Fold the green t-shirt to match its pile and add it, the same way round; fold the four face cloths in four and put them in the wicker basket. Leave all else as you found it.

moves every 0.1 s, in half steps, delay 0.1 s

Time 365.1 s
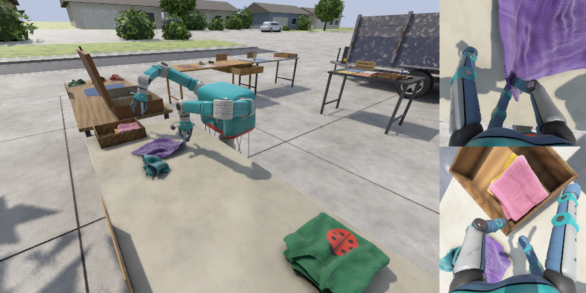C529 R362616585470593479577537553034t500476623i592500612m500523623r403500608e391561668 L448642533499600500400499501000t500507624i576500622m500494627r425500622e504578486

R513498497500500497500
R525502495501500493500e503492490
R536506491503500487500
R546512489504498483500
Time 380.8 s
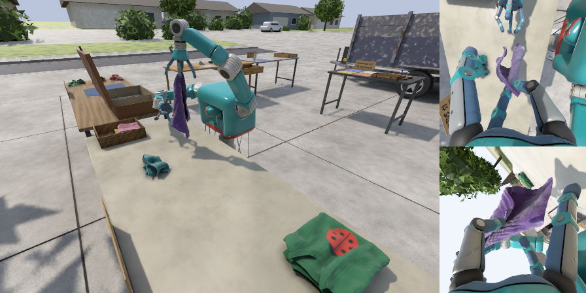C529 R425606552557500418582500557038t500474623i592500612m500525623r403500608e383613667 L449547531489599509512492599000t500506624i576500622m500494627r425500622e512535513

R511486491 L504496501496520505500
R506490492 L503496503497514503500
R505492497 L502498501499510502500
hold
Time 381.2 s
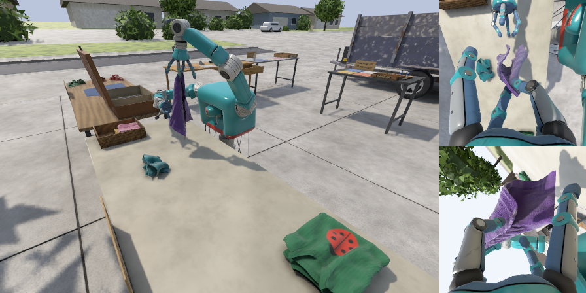C529 R427604550557500418582500557038t500474623i592500612m500525623r403500608e383611665 L449546531488599509525495597000t500506624i576500622m500494627r425500622e512536512

hold
hold
hold
hold
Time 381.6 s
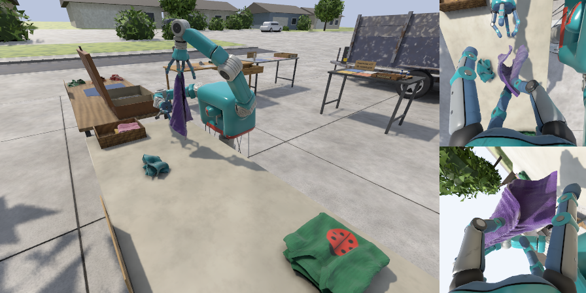C529 R427604550557500418582500557038t500474623i592500612m500525623r403500608e383611664 L449547531488599509527495596000t500506624i576500622m500494627r425500622e512536512

hold
hold
hold
hold
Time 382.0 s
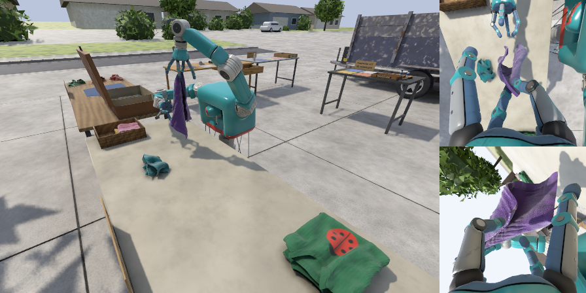C529 R427604550557500418582500557038t500474623i592500612m500525623r403500608e383611664 L449547531488599509527495596000t500506624i576500622m500494627r425500622e512536512

hold
hold
hold
hold
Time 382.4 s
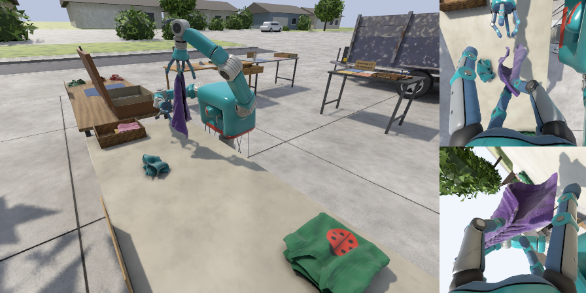C529 R427604550557500418582500557038t500474623i592500612m500525623r403500608e383611665 L449547531488599509527495596000t500506624i576500622m500494627r425500622e512536512

hold
hold
hold
hold
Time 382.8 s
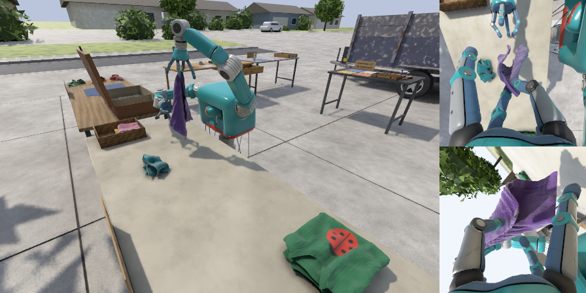C529 R427604550557500418582500557038t500474623i592500612m500525623r403500608e383611665 L449547531488599509527495596000t500506624i576500622m500494627r425500622e512536512

hold
hold
hold
hold
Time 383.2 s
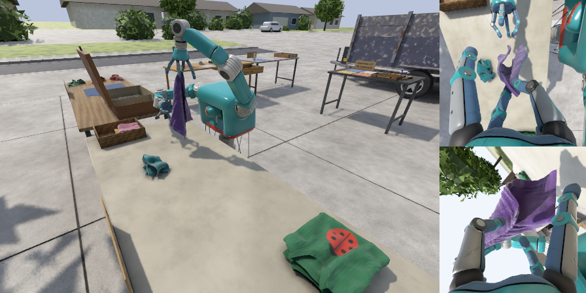C529 R427604550557500418582500557038t500474623i592500612m500525623r403500608e383611664 L449547531488599509527495596000t500506624i576500622m500494627r425500622e512536512

hold
hold
hold
hold
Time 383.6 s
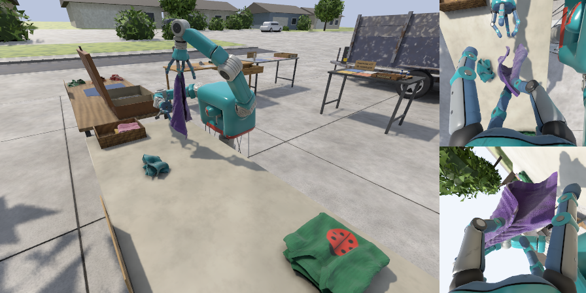C529 R427604550557500418582500557038t500474623i592500612m500525623r403500608e383611664 L449547531488599509527495596000t500506624i576500622m500494627r425500622e512536512

hold
hold
hold
hold
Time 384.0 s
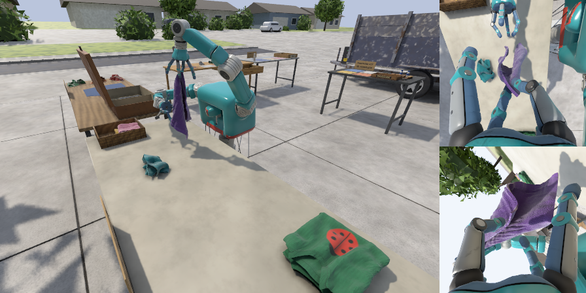C529 R427604550557500418582500557038t500474623i592500612m500525623r403500608e383611664 L449547531488599509527495596000t500506624i576500622m500494627r425500622e512536512

hold
hold
hold
hold
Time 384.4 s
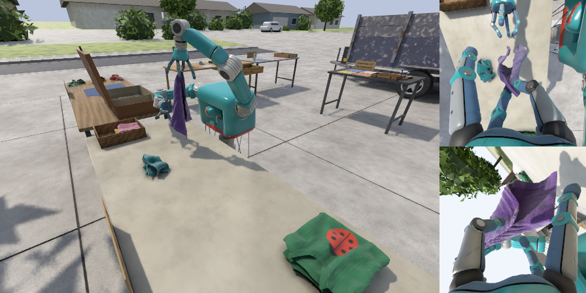C529 R427604550557500418582500557038t500474623i592500612m500525623r403500608e383611664 L449547531488599509527495596000t500506624i576500622m500494627r425500622e512536512

hold
hold
hold
hold
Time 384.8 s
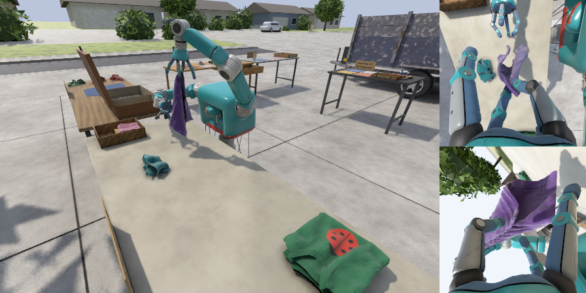C529 R427604550557500418582500557038t500474623i592500612m500525623r403500608e383611664 L449547531488599509527495596000t500506624i576500622m500494627r425500622e512536512

hold
R505498494
R510498488
R515496479 L502496501
R519496471
R521498468
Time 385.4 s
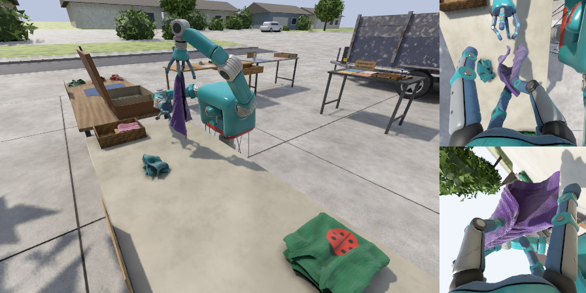C529 R429604547557500418582500557038t500474623i592500612m500525623r403500608e383610661 L449546531488599509527495596000t500506624i576500622m500494627r425500622e512536512

R523498470
R523498470
R522498471
R516498477
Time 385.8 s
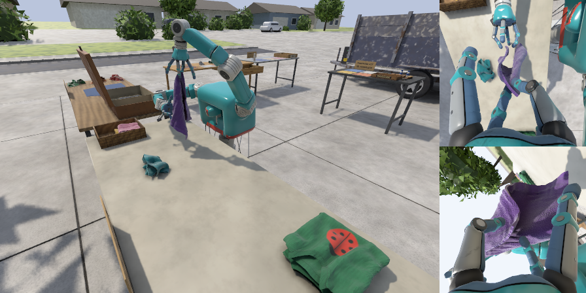C529 R433604540558500418582500558038t500474623i592500612m500525623r403500608e384609653 L449546531488599509527495596000t500506624i576500622m500494627r425500622e512536512

R512498486
R505496494
hold
hold
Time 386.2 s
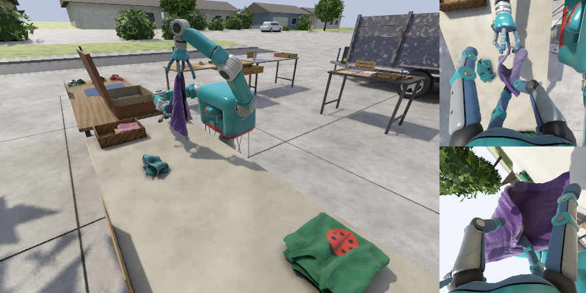C529 R436604537557500418582500557038t500474623i592500612m500525623r403500608e384609649 L449546531488599509527495596000t500506624i576500622m500494627r425500622e512536512

R502498501
Rt500502500m500498500
Rt500505500m500495500
Rt500505500
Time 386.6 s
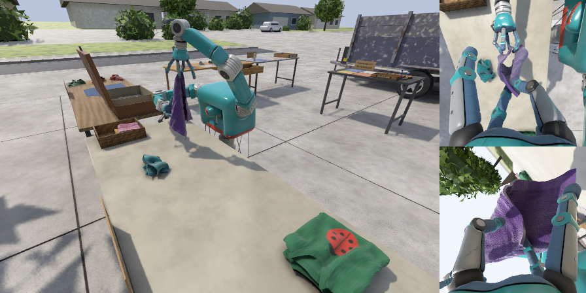C529 R436604536557500418582500557037t500475623i592500612m500525623r403500608e384609649 L449546531488599509527495596000t500506624i576500622m500494627r425500622e512536512

Rt500505500m500495500
Rt500505500m500495500
Rt500505500m500495500
Rt500505500m500495500
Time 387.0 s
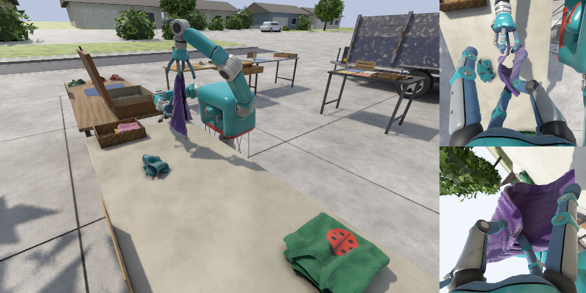C529 R436604537557500418582500557025t500481623i592500612m500520623r403500608e384609649 L449546531488599509527495596000t500506624i576500622m500494627r425500622e512536512

Rt500505500m500495500
Rt500505500m500495500
Rt500505500m500495500
Rt500505500m500494500
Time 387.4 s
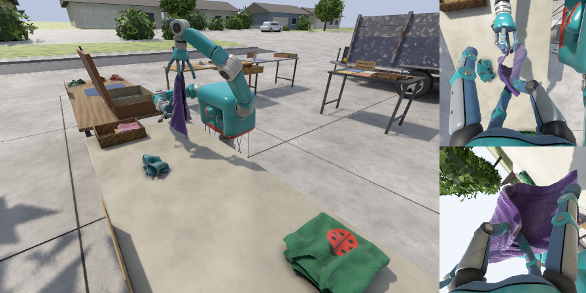C529 R436604537557500418582500557014t500487623i592500612m500514623r403500608e384609649 L449546531488599509527495596000t500506624i576500622m500494627r425500622e512536512

Rt500505500m500494500
Rt500505500m500494500
Rt500505500m500494500
Rt500506499m500492501
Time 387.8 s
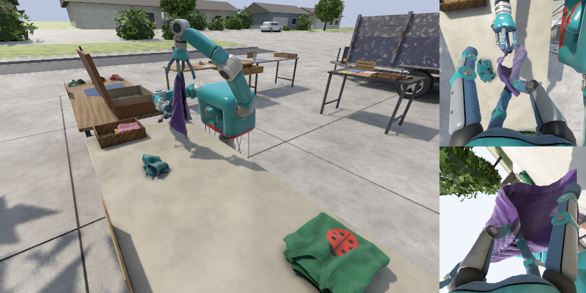C529 R436604537557500418582500557003t500493624i592500612m500509624r403500608e384609649 L449546531488599509527495596000t500506624i576500622m500494627r425500622e512536512

Rt500507499m500491500
Rt500506497m500489497
Rt500512493i503500498m500481490r503500503
Rt500519488i499500500m500471483r505500504
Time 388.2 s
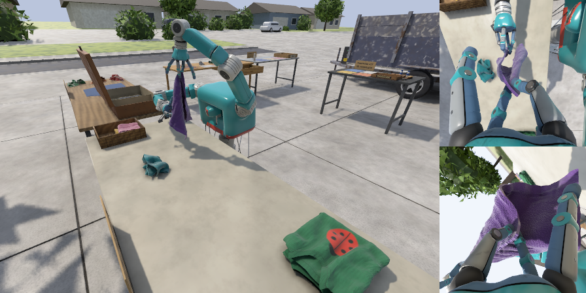C529 R436604537557500418582500557001t500493626i592500612m500507628r403500608e384609649 L449546531488599509527495596000t500506624i576500622m500494627r425500622e512536512

Rt500522486i497500503m500468480r505500504
Ri495500504r505500504
Ri495500504r505500504
Ri494500504r505500504
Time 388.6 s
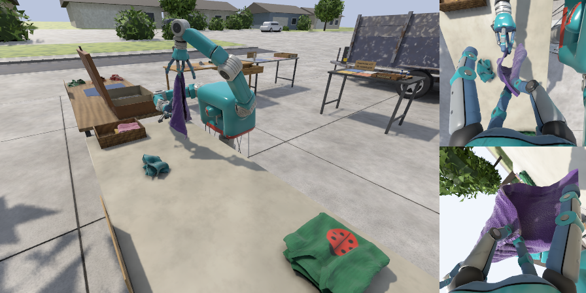C529 R436604537557500418582500557000t500493625i590500613m500505627r409500612e384609649 L449546531488599509527495596000t500506624i576500622m500494627r425500622e512536512

Rr506500504
Ri496500503r506500504
Ri495500503r506500503
Ri496500502r505500503
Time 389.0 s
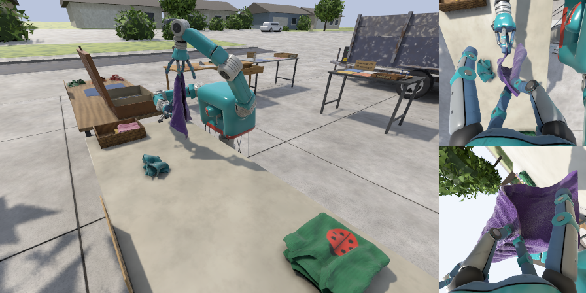C529 R436604537557500418582500557000t500493626i585500617m500505627r415500617e384609649 L449546531488599509527495596000t500506624i576500622m500494627r425500622e512536512

Ri499500500r505500502
Ri499500501r505500502
Ri497500501r504500502
Ri497500501r503500502
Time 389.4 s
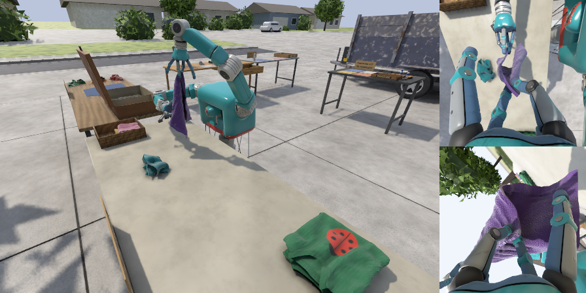C529 R436604537557500418582500557000t500493626i582500619m500505627r422500621e384609649 L449546531488599509527495596000t500506624i576500622m500494627r425500622e512536512

Ri500500499
Ri498500501
Ri497500502r501500500
Ri496500502
hold
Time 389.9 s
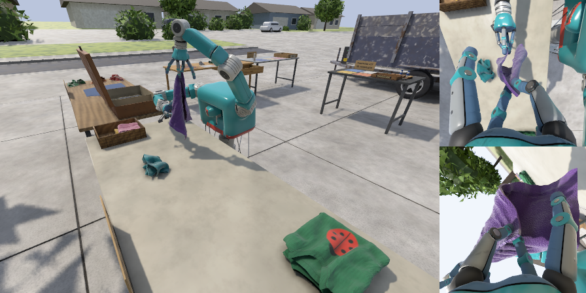C529 R436604537557500418582500557000t500493626i578500621m500505627r424500622e384609649 L449546531488599509527495596000t500506624i576500622m500494627r425500622e512536512

Ri499500500
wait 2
R500496503502500501500 L502498501499502502500
R498496506503500503500
R495496512506502505500 L501500498499504502500
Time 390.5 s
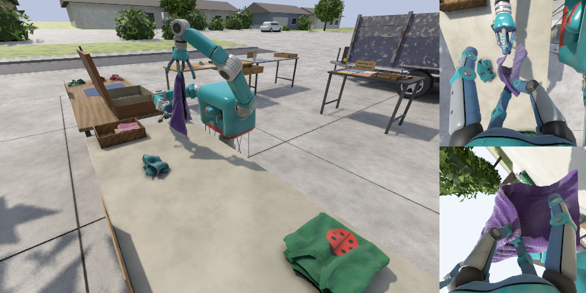C529 R435604537557500418582500557000t500493626i576500622m500505627r425500622e384608649 L449547531488599508527495596000t500506624i576500622m500494627r425500622e512536512

R491494514509502508500 L503502497497506500500
R487492518512500510500 L502504494497506500500
R484492523515500513500 L502506494497508500500e506496500
R480490527520502517500 L500510494497512500500
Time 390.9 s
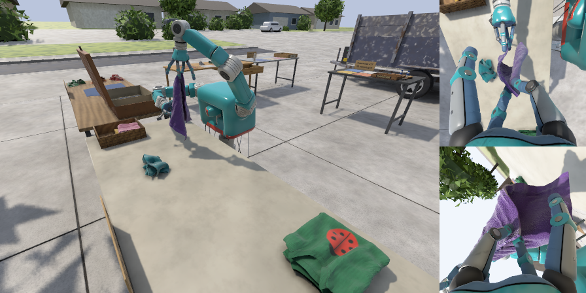C529 R433604539556509418582501557000t500493626i576500622m500505627r425500622e383600653 L449548530487599507531497595000t500506624i576500622m500494627r425500622e513536511

R476486532523502519500 L500510494496514499500e506498500
R475484533524502521500 L498514490496514499500
R473484535524502521500 L498516490494514500500
R473482535526502522500 L498520490494514500500
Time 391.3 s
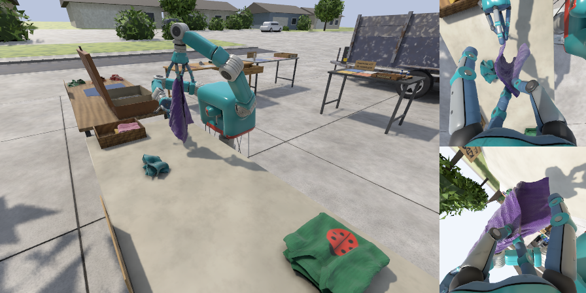C529 R428602546553529420583503556000t500493626i576500622m500505627r425500622e385580659 L448551529489599506540499592000t500506624i576500622m500494627r425500622e514536511

R475482533529502522500 L498520493494514500500
R475480533528502523500 L495520493494516500500
R476480532526502522500 L494520495494516500500
R474478531526504522500e533438507 L494522495494514500500
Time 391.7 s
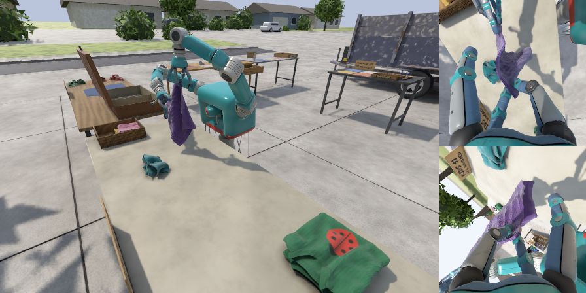C529 R421599553545553428583505555000t500493626i576500622m500504627r425500622e390563664 L447556526489599502550503587000t500506624i576500622m500494627r425500622e514538508

R477478530526504522500m500470480e534442503 L494524495494514500500
R478476529528502523500 L494524495496516499500
R478478529529502522500 L491524498496516499500
R480476527527502520500 L490526499494514500500
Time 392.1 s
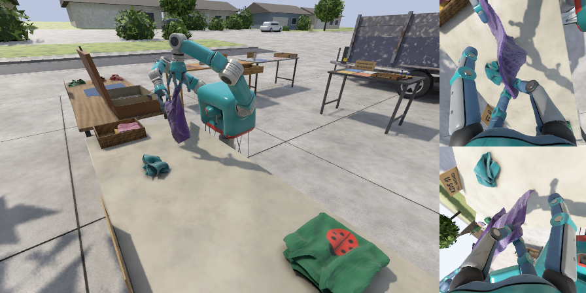C529 R415596560533573440583508555000t500493625i576500622m500504627r425500622e397551665 L445561525489599500559506580000t500506624i576500622m500494627r425500622e513540506

R481476526526502522500 L490526499494514500500
R482474524528502523500 L490528499494516500500
R484474523526502522500 L489528501494516500500
R484474523526502522500 L489530501494514500500
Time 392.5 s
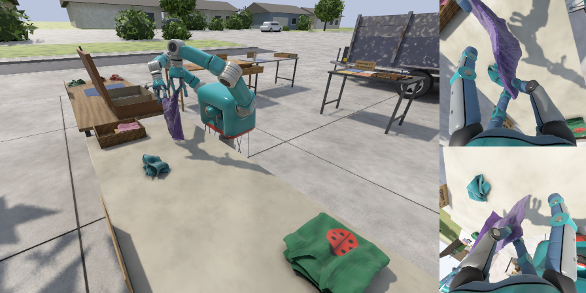C529 R410591566518588456583510555000t500493625i576500622m500504627r425500622e403544662 L443568524489599497568510573000t500506624i576500622m500494627r425500622e511543504

R485474524526502522500 L487530503496514502500e494506498
R488474521526502522500 L489528504497514500500
R487474518524502521500 L488526505496514499500
R488478514520502517500 L488524505496512499500
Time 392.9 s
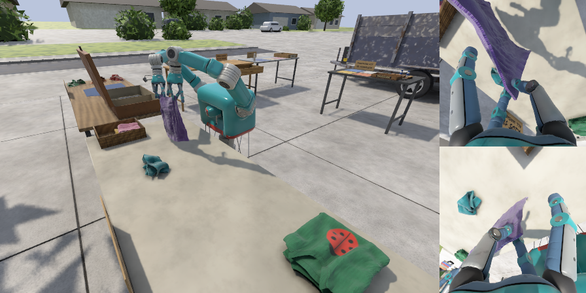C529 R406586572503597474582513556000t500493625i576500622m500504627r425500622e410538658 L440575525489599495575512565000t500506624i576500622m500494627r425500622e510545503

R491482514518502513500 L489520504497510500500
R494484510514502512500e523484482 L493514505497508500500
R498486506511502509500 L495510503497506500500
R500490506508500506500 L496506505
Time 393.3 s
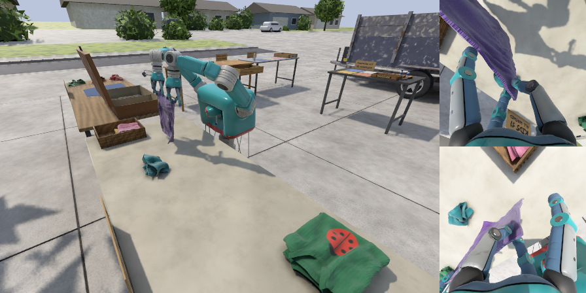C529 R403583574492599487582514556000t500493625i576500622m500504627r425500622e414535653 L437580525489599493580513558000t500506624i576500622m500493627r425500622e508546503

R499494504505500504500 L497504503499502502500
hold
hold
hold
